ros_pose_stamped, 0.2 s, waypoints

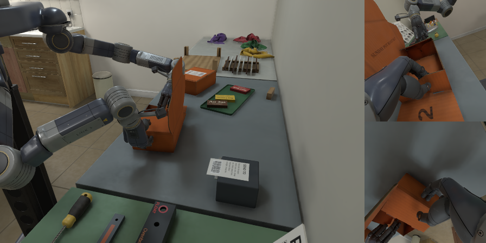R 499 -100 93, 10 94 -34, -1 -34 -94, 35, tips 15 22 124, 24 72 125, 6 72 126, -10 40 66, -21 39 60. L 508 138 48, -28 -35 -89, -7 94 -34, 0, tips 16 -41 123, 26 -51 125, 7 -54 127, -10 -43 56, -22 -41 50. Base. Camera 665 -838 539, -6 87 -48, 100 6 -1
right_pose: {position: {x: 0.4994, y: -0.0999, z: 0.0927}, orientation: {x: -0.817, y: 0.032, z: -0.038, w: 0.574}}
right_gripper: {position: 0.0347}
right_thumb: {thumb_x: 0.0146, thumb_y: 0.0222, thumb_z: 0.1244}
right_index: {index_x: 0.0236, index_y: 0.0721, index_z: 0.1255}
right_middle: {middle_x: 0.0061, middle_y: 0.0717, middle_z: 0.1256}
right_ring: {ring_x: -0.0098, ring_y: 0.0404, ring_z: 0.0659}
right_little: {little_x: -0.0214, little_y: 0.0391, little_z: 0.0598}
left_pose: {position: {x: 0.5077, y: 0.1376, z: 0.0480}, orientation: {x: 0.010, y: -0.973, z: 0.178, w: 0.147}}
left_gripper: {position: 0.0000}
left_thumb: {thumb_x: 0.0158, thumb_y: -0.0411, thumb_z: 0.1225}
left_index: {index_x: 0.0256, index_y: -0.0515, index_z: 0.1254}
left_middle: {middle_x: 0.0070, middle_y: -0.0540, middle_z: 0.1272}
left_ring: {ring_x: -0.0104, ring_y: -0.0434, ring_z: 0.0561}
left_little: {little_x: -0.0217, little_y: -0.0412, little_z: 0.0503}
base: {forward: 0.0000, left: 0.0000, turn_left: 0.000}

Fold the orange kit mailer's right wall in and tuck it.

right_pose: {position: {x: 0.5006, y: -0.0893, z: 0.0884}, orientation: {x: -0.891, y: 0.022, z: -0.048, w: 0.452}}
right_gripper: {position: 0.0349}
right_thumb: {thumb_x: 0.0148, thumb_y: 0.0223, thumb_z: 0.1245}
right_index: {index_x: 0.0236, index_y: 0.0724, index_z: 0.1256}
right_middle: {middle_x: 0.0061, middle_y: 0.0717, middle_z: 0.1246}
right_ring: {ring_x: -0.0099, ring_y: 0.0405, ring_z: 0.0651}
right_little: {little_x: -0.0208, little_y: 0.0396, little_z: 0.0596}
left_pose: {position: {x: 0.5065, y: 0.1380, z: 0.0350}, orientation: {x: 0.014, y: -0.972, z: 0.174, w: 0.157}}
left_thumb: {thumb_x: 0.0188, thumb_y: -0.0665, thumb_z: 0.1103}
left_index: {index_x: 0.0202, index_y: -0.0375, index_z: 0.1192}
left_middle: {middle_x: 0.0046, middle_y: -0.0360, middle_z: 0.1165}
left_ring: {ring_x: -0.0101, ring_y: -0.0432, ring_z: 0.0556}
left_little: {little_x: -0.0213, little_y: -0.0414, little_z: 0.0507}
base: {forward: 0.0001, left: 0.0000, turn_left: 0.000}
